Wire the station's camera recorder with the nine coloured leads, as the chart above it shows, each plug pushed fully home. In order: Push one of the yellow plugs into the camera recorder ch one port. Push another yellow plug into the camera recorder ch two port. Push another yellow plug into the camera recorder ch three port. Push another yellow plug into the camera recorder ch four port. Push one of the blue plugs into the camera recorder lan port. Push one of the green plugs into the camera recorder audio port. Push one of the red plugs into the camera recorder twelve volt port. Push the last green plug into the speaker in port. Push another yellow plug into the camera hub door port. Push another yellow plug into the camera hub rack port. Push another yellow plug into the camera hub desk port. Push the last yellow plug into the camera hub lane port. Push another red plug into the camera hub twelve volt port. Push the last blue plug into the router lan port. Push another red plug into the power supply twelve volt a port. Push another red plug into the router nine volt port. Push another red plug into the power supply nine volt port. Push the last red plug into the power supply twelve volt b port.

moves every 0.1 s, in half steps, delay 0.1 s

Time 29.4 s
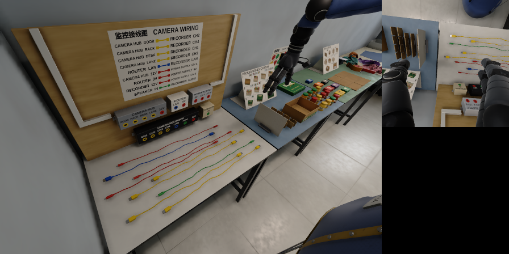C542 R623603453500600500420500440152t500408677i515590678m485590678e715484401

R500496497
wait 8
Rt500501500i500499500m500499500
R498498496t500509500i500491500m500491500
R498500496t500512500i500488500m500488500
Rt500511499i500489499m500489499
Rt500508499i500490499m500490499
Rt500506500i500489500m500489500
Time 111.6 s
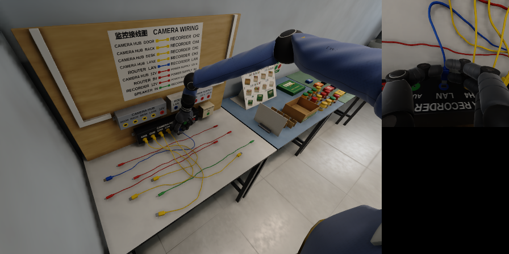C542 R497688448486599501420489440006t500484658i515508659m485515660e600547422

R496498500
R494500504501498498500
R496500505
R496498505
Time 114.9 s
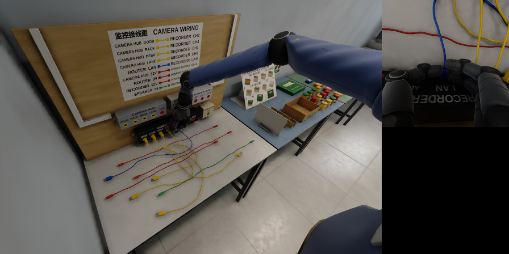C542 R493689454486599501421490440007t500484658i515509659m485516660e594548421

R500496496t500491501i500514501m500507500
Rt500495500i500507501
Rm500502500
R500494496
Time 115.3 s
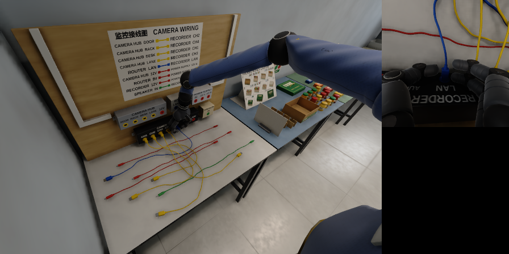C542 R493689454487599501421490440025t500475659i515523660m485523660e594548421

R502480496t500501500m500499500
R506464492
R505448471500492500500
R501444443501482498500
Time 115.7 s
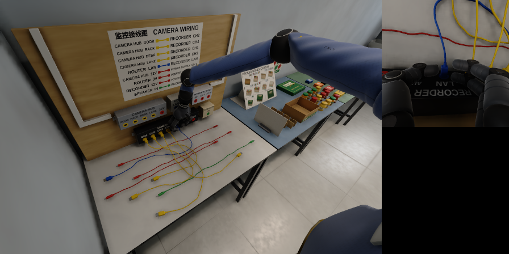C542 R494684453486599501421490439024t500476659i515523660m485523660e596546422

R492454410501466498500e501468503
R485472382502454496500e485472499
R482486372504446497500e477480498
R478490370503444499500e466484497
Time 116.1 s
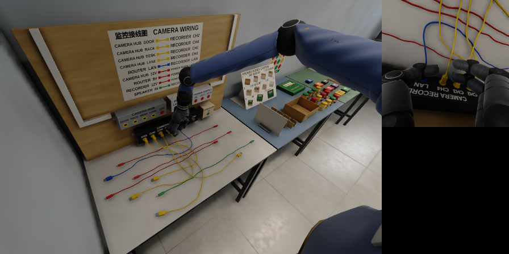C542 R492676433487599499440492420024t500476659i515523660m485522660e598539423

R480496371503444499500
R480496371503444499500
R481500369503444499500
R478500370502446501500e445498489
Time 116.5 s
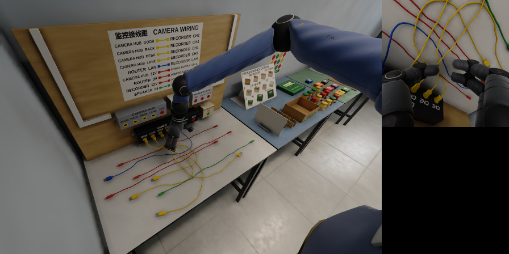C542 R488676406489599498477495403024t500476659i515523660m485522660e591536422

R476504369502446501500e437496488
R477504372502446501500e433498483
R480510371502444501500e431506482
R478508374501446503500e431508478
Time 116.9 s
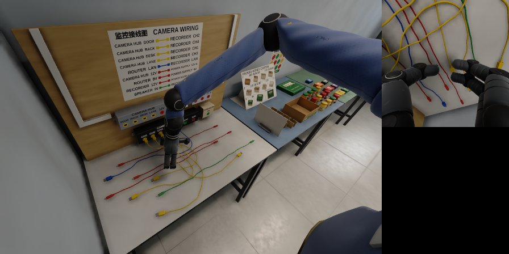C542 R484678382490599496512497401024t500476659i515523660m485522660e578535419

R483524379502448501500e429518477
R482522394501454503500
R491536422502466501500
R493530455501480503500
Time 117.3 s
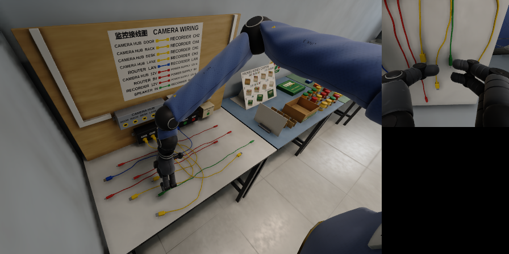C542 R479683356490599493551499414024t500476659i515523660m485522660e562537414

R498522477499490502500
hold
hold
hold
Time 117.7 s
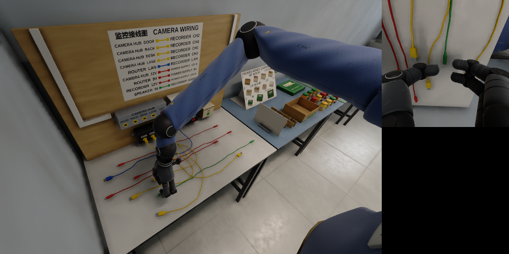C542 R479687352490599493556500417024t500476659i515523660m485522660e558541412

hold
hold
R498498499
R500500500
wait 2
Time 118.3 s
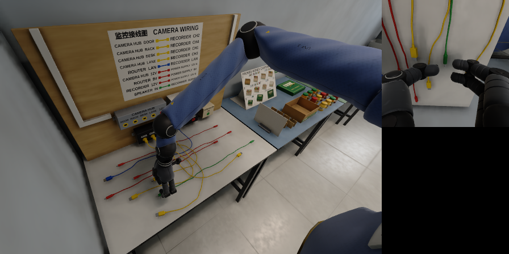C542 R478687352490599493556500417024t500476659i515523660m485522660e558541412

hold
R501520498502500496500t500501500i500499500m500499500
R501544498t500506497i500495498m500496498
R501560498501500494500t500502499i500498499m500498499
